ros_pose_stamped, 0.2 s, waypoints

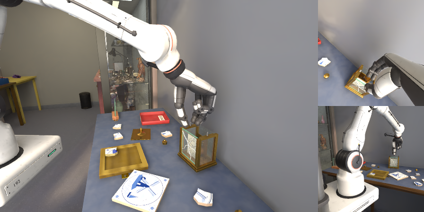R 719 105 176, 3 3 -100, 87 49 4, 21, tips 22 45 176, 34 88 178, 9 88 178, -14 57 94, -30 55 84. Base. Camera 627 -439 398, -4 95 -30, 100 4 -1
pose: {position: {x: 0.7190, y: 0.1049, z: 0.1762}, orientation: {x: 0.504, y: 0.863, z: 0.020, w: 0.008}}
gripper: {position: 0.0212}
thumb: {thumb_x: 0.0215, thumb_y: 0.0452, thumb_z: 0.1764}
index: {index_x: 0.0335, index_y: 0.0876, index_z: 0.1779}
middle: {middle_x: 0.0092, middle_y: 0.0877, middle_z: 0.1777}
ring: {ring_x: -0.0139, ring_y: 0.0567, ring_z: 0.0939}
little: {little_x: -0.0302, little_y: 0.0552, little_z: 0.0842}
base: {forward: 0.0000, left: 0.0000, turn_left: 0.000}

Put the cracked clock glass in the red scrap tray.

pose: {position: {x: 0.7190, y: 0.1057, z: 0.1692}, orientation: {x: 0.505, y: 0.863, z: 0.019, w: 0.007}}
gripper: {position: 0.0213}
thumb: {thumb_x: 0.0207, thumb_y: 0.0449, thumb_z: 0.1764}
index: {index_x: 0.0335, index_y: 0.0877, index_z: 0.1779}
ring: {ring_x: -0.0139, ring_y: 0.0572, ring_z: 0.0937}
little: {little_x: -0.0300, little_y: 0.0551, little_z: 0.0840}
